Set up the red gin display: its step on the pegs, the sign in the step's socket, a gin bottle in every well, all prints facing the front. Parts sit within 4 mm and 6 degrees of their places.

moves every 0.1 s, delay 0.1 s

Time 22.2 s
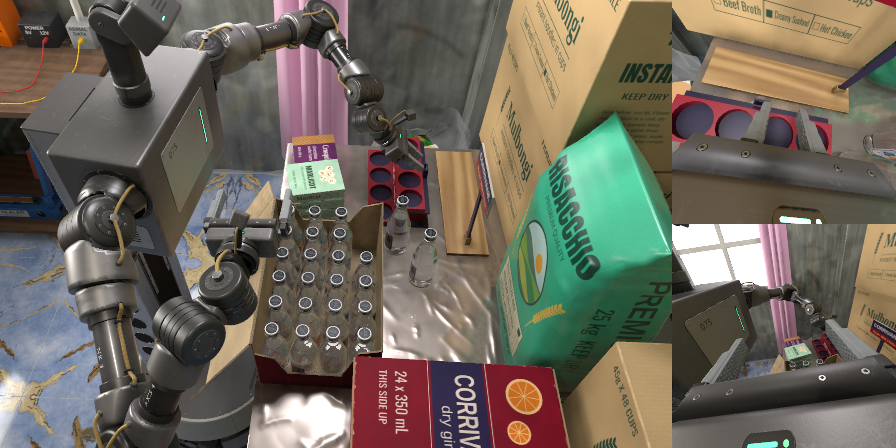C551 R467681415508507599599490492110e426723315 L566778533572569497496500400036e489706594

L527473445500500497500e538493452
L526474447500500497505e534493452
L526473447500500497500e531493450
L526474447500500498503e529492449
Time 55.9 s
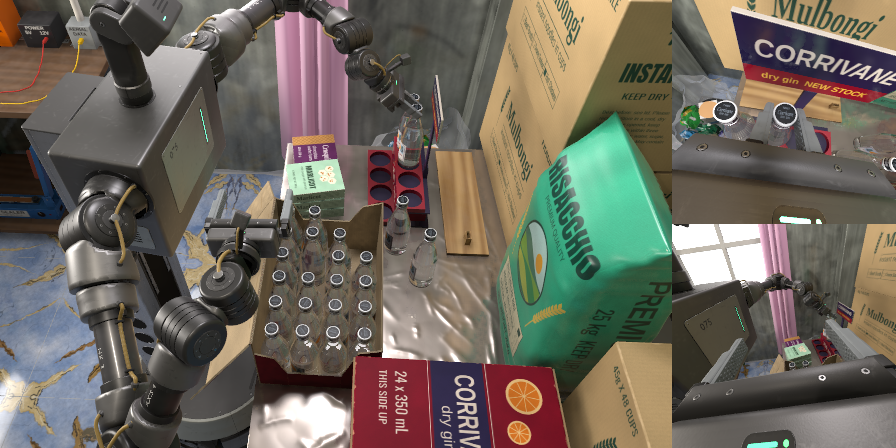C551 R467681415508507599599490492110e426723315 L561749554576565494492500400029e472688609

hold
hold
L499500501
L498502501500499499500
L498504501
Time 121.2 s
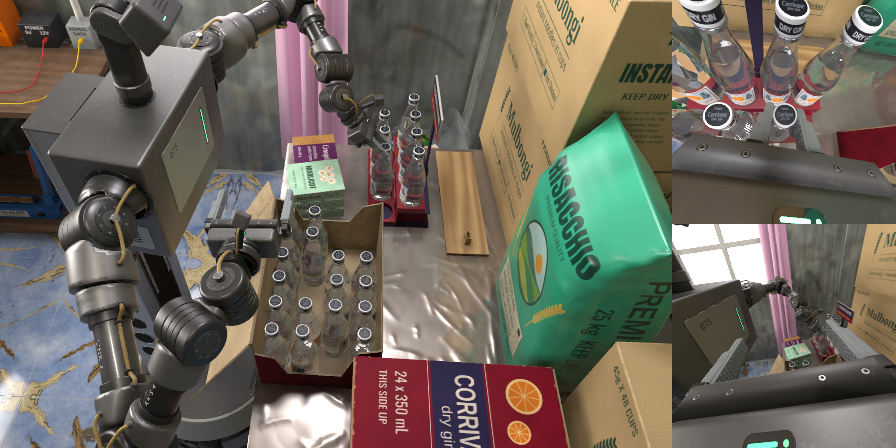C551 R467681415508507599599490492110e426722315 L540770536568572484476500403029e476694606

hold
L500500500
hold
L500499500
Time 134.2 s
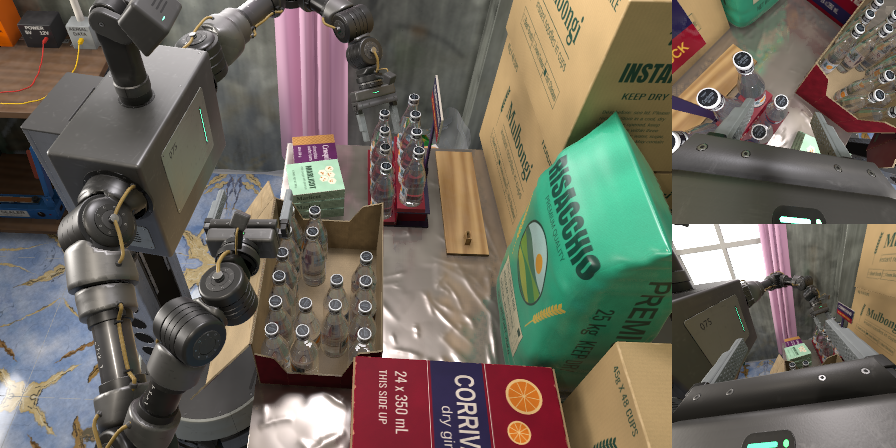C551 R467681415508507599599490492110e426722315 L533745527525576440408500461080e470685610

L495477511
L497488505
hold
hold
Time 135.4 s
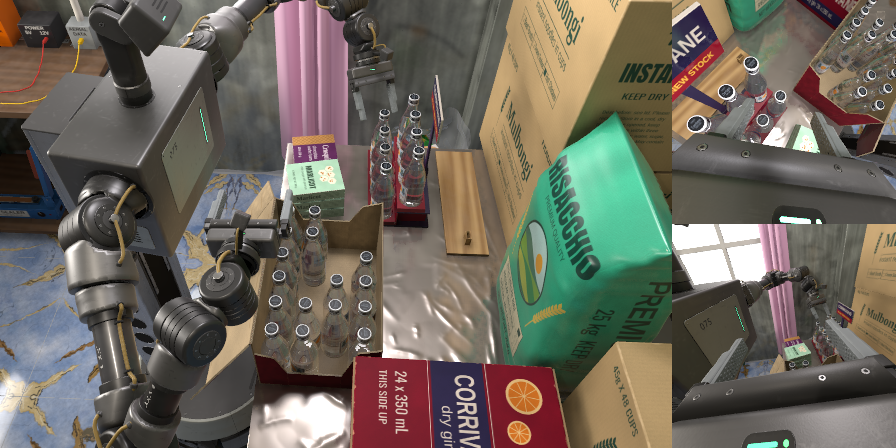C551 R467681415508507599599490492110e426722315 L531734532524577440408499462080e465683612

done
